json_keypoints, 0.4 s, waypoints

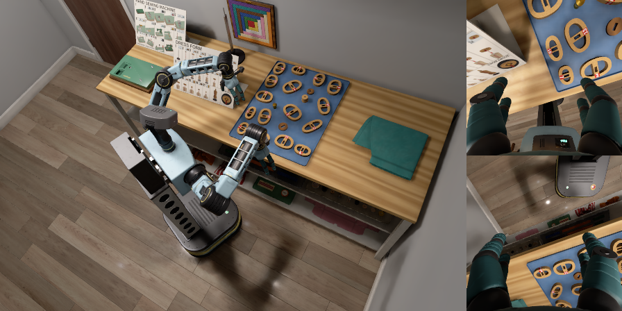R 332 -343 186, 0 0 -100, 0 100 0, 112, tips 19 -66 131, 19 66 131, -19 66 131, -19 -66 131. L 474 47 201, 1 0 -100, 0 -100 0, 110, tips 19 63 131, 19 -63 131, -19 -63 131, -19 63 131. Base. Camera -52 -987 1504, 20 49 -85, 78 -60 -16
{"right": {"points": [332.3, -342.8, 306.1, 332.1, -408.4, 186.0, 332.0, -276.7, 186.3], "thumb": [18.6, -65.8, 131.2], "index": [18.6, 65.7, 131.2], "middle": [-18.6, 65.7, 131.2], "ring": [-18.6, -65.7, 131.2]}, "left": {"points": [472.7, 46.6, 320.5, 473.7, -18.0, 200.3, 473.4, 112.0, 200.7], "thumb": [18.6, 62.8, 131.5], "index": [18.6, -63.3, 131.4], "middle": [-18.6, -63.3, 131.4], "ring": [-18.6, 63.4, 131.4]}, "base": [0.0, 0.0, 0.000]}

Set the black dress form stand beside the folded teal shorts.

{"right": {"points": [332.5, -342.5, 306.1, 332.5, -408.1, 186.0, 332.3, -276.4, 186.2]}, "left": {"points": [460.5, 78.6, 388.9, 495.6, 37.0, 272.3, 488.0, 129.7, 274.0], "thumb": [18.6, 43.2, 131.3], "index": [18.6, -43.9, 131.4], "middle": [-18.6, -43.9, 131.4], "ring": [-18.6, 43.9, 131.4]}, "base": [-0.2, 0.0, 0.000]}
